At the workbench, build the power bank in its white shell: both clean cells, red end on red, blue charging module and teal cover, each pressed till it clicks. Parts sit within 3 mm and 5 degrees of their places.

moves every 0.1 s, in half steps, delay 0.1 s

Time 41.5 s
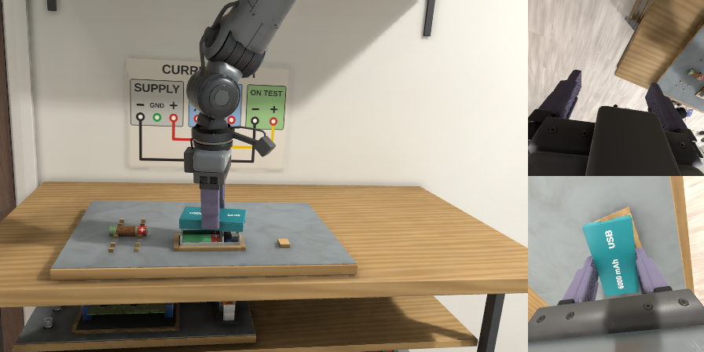C514 R482570448502599512500512401052e524446411 L370520433500600500592500540094e344495352

R494504493501480498500
hold
R500502500
R500500500500500500500
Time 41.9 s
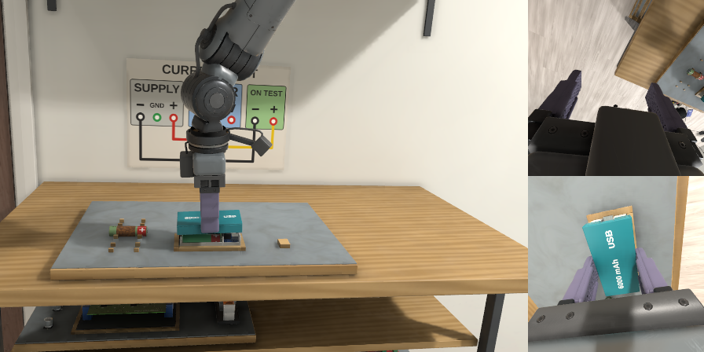C514 R481571447503599513514512402052e524446411 L370520433500600500592500540094e344495352

R500500500
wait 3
R498504501
R498506501500498500500
R499506498
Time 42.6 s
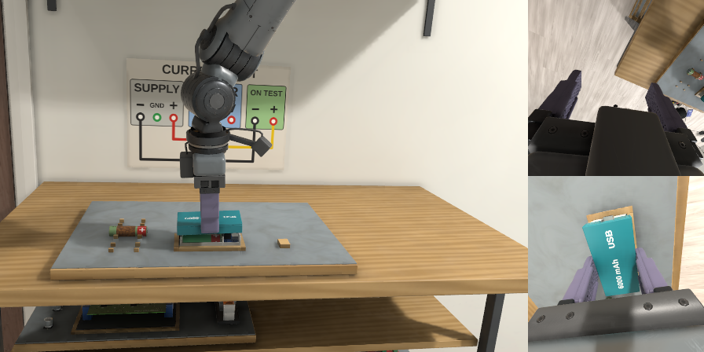C514 R481571447503599513514512402052e524446411 L370520433500600500592500540094e344495352

R502506499
R504506501
R504502501
R504502501501500502500
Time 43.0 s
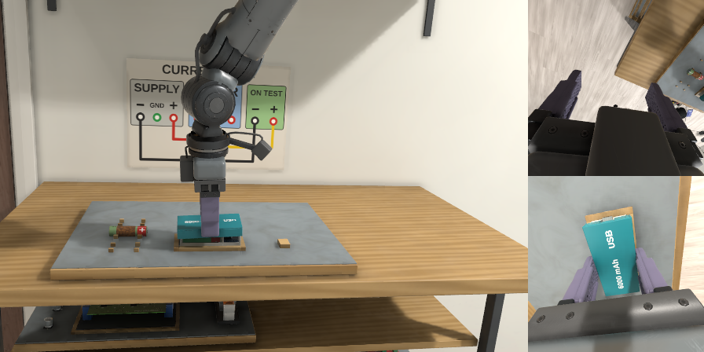C514 R481573447502599513515512402052e523447411 L370520433500600500592500540094e344495352

R502504501499500504500
R501504502497500505500
R500504506497500503500
R498504507492500500500e491506511
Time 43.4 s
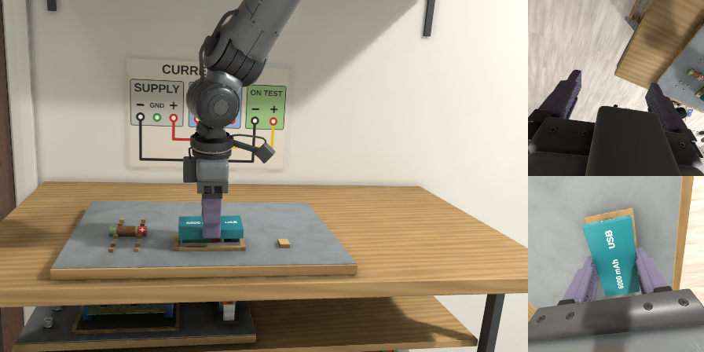C514 R482574447500599512515512402052e524447411 L370520433500600500592500540094e344495352

R499506502487500499500
R500508500485500498500
R499510498485500498500
R500508500
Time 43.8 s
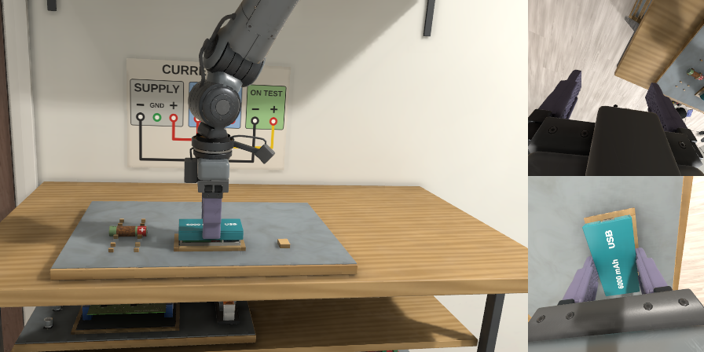C514 R482575448500600504515504401052e521450413 L370520433500600500592500540094e344494352

R500506500
R501504498
hold
hold
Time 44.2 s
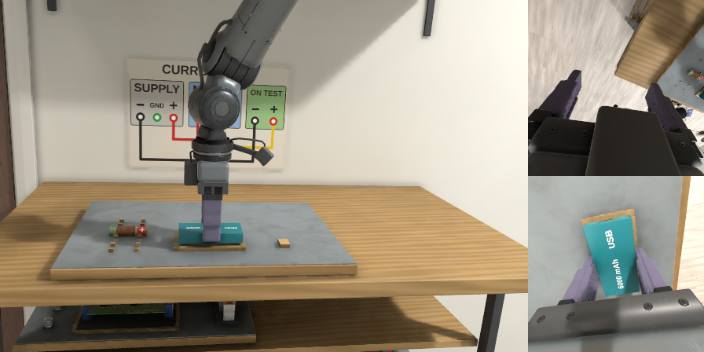C514 R482576448500600500515500401052e520452413 L370520433500600500592500540094e344494352

hold
R500504500
R500510500
R500514500
R500518500500500500500
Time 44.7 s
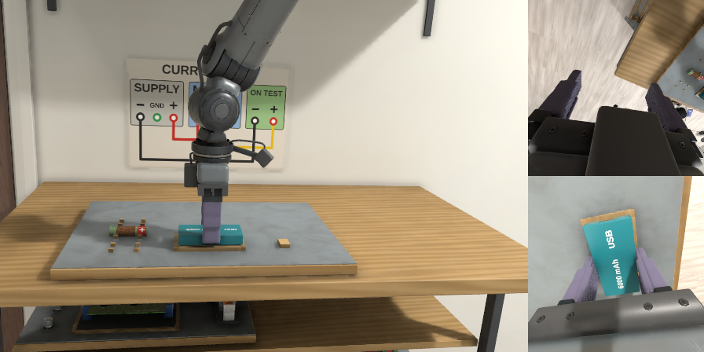C514 R482577448500600500515500401052e519452413 L370520433500600500592500540094e344494352

R500524500
R499528498
R500530500
hold
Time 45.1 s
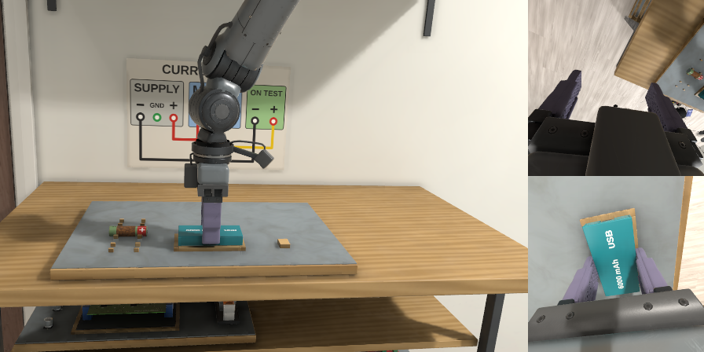C514 R481577448500600499515499401053e519453413 L371520433500600500592500540094e344494352

R500530500
hold
hold
hold
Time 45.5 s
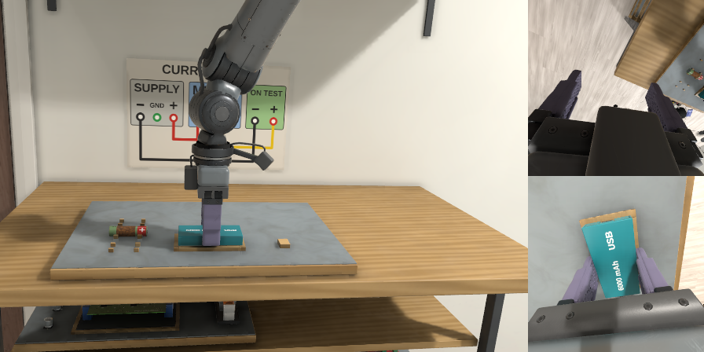C514 R482578448500600499515499401053e518454413 L371520433500600500592500540094e344494352

R499520498
R499514498
R499508498
R499502498502500499510
R499502498500500500506
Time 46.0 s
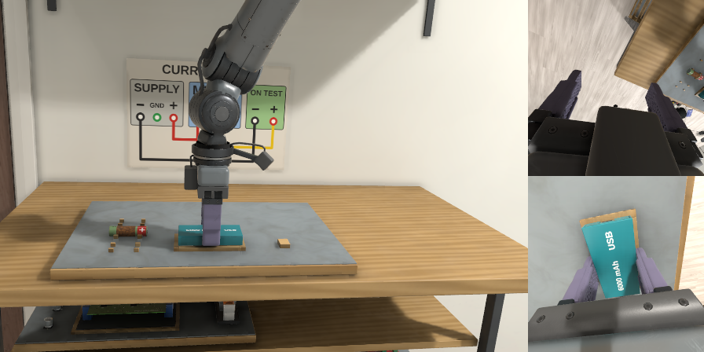C514 R481578448500600499515499401052e519453413 L370520433500600500592500540094e344494352

R500502500500500500500
hold
hold
hold
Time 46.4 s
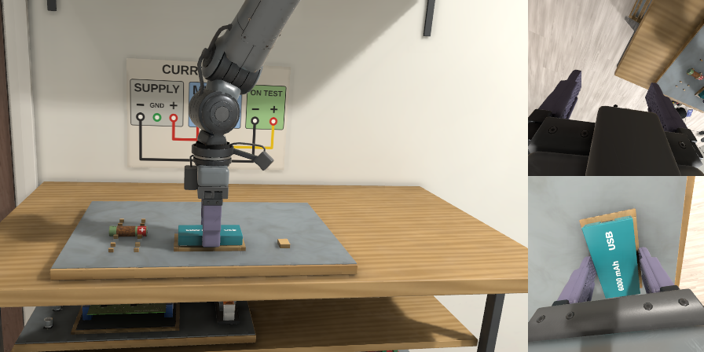C514 R481578448500600500515500401059e519453413 L370519433500600500592500540094e344494352

R500498500500500500513
R500486500
R500472500500500500535
R500452500
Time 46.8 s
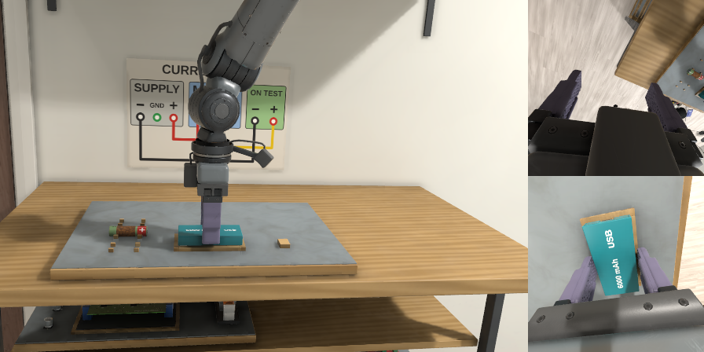C514 R481576448500600500515500401059e519452413 L370519433500600500592500540094e344494352

R500438500
R502432499
R500434500
R500448500
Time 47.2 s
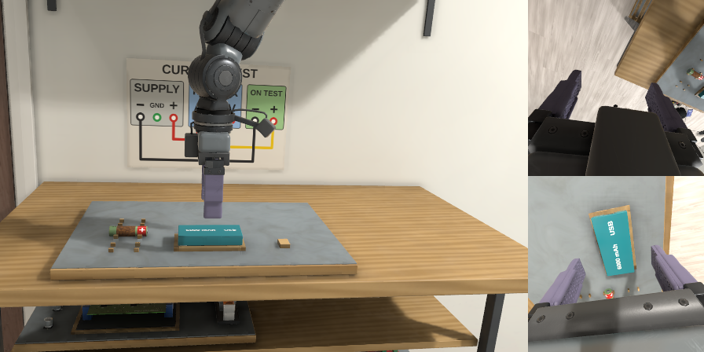C514 R482563448500600500515500401093e524443414 L370520433500600500592500540094e344494352

R499464502
R500482500
R500494500
hold
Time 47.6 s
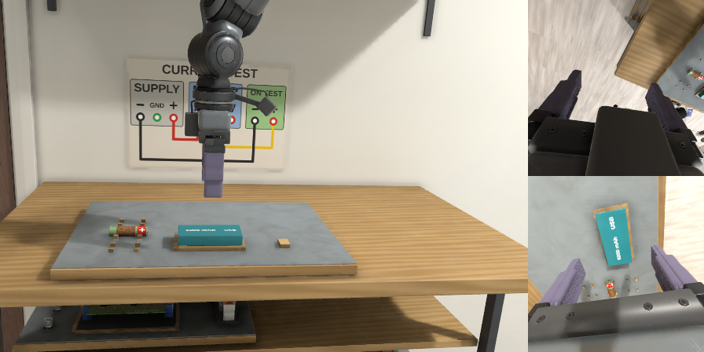C514 R481556448500600500515500401093e526436414 L370520433500600500592500540094e344494352

hold
hold
hold
hold
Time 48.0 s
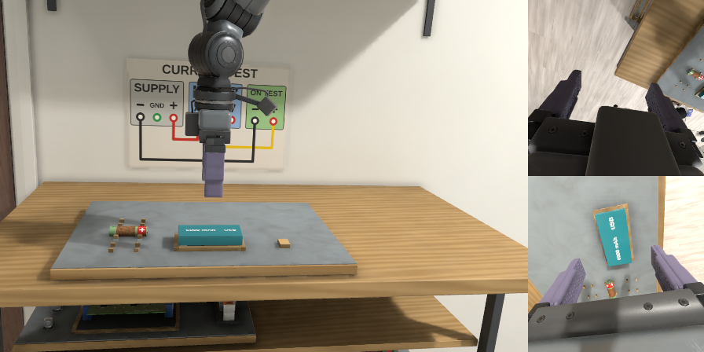C514 R482556448500600500515500401093e526436414 L370520433500600500592500540094e344494352

hold
hold
hold
hold
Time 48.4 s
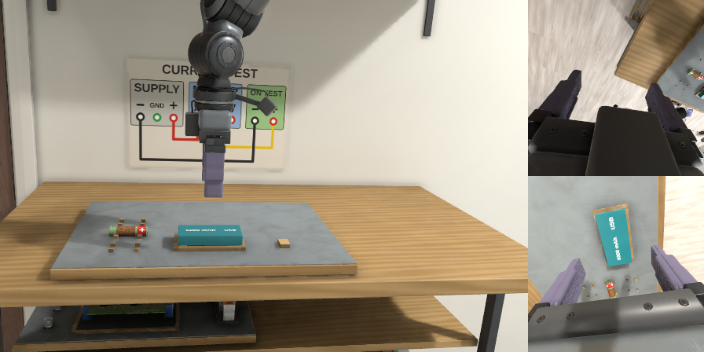C514 R482556448500600500515500401093e526436414 L370520433500600500592500540094e344494352

done
